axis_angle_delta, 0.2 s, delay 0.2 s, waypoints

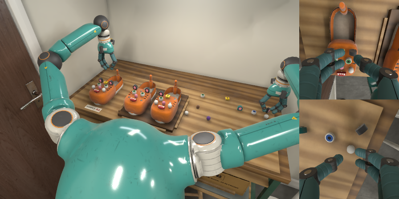R 503 -551 73, 0 1 -100, 13 -99 -1, 22, tips 0 -20 146, 12 19 147, -12 19 146. L 566 283 187, 0 1 -100, -19 -98 0, 16, tips 0 17 146, 12 -16 147, -12 -16 146. Base. Camera -271 -163 678, 76 20 -62, 23 -97 -3

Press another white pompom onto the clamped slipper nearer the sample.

right position: 0.3 -0.1 -1.9; rotation: -0.84 -0.08 0.54 0.2; gripper: 2.2; thumb: 0.0 0.0 0.0; index: 0.0 0.0 0.0; middle: 0.0 -0.1 0.0
left position: 0.0 0.0 0.0; rotation: -0.51 0.25 -0.82 0.5; gripper: 1.5; thumb: 0.0 0.0 0.0; index: 0.0 0.0 0.0; middle: 0.0 0.0 0.0
base: 0.0 0.0 0.0
